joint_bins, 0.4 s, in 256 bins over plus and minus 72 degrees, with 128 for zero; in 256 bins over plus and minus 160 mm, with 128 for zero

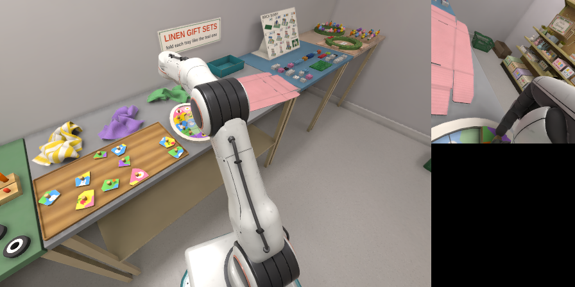R joints -7 36 70 -79 124 83, 645 -73 49, -6 -10 -99, -45 -89 12, 0, tips 22 51 176, 23 80 178, 10 64 89, -15 61 79, -32 59 72. Torso joints 357. Base. Camera 17 132 583, 64 -21 -74, -31 -95 0

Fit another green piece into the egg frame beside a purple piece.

128 128 129 129 126 129 0 128 128 128 128 128 128 128 128 128 128 128 128 128 128 128 128 128 128 128
